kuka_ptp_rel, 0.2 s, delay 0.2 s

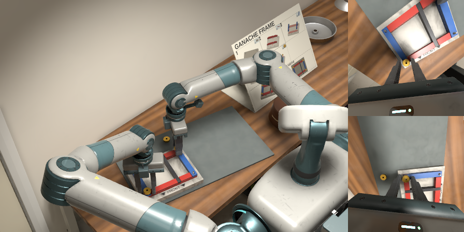R joints 85 23 -90 98 -95 88 14, 601 -61 65, 0 0 -100, -88 48 0, 35. L joints 107 31 -121 116 -85 65 41, 531 144 66, 0 0 -100, -62 -78 0, 35. Torso joints 658. Base. Camera -298 698 1413, 54 -45 -71, -67 -75 -3

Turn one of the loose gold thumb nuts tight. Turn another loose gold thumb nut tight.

R: PTP_REL {A1 0.27, A2 -0.01, A3 -0.49, A4 -0.06, A5 0.24, A6 -0.37, A7 -24.90}
L: PTP_REL {A1 0.41, A2 -0.51, A3 -0.74, A4 0.10, A5 -0.16, A6 -0.45, A7 23.96}
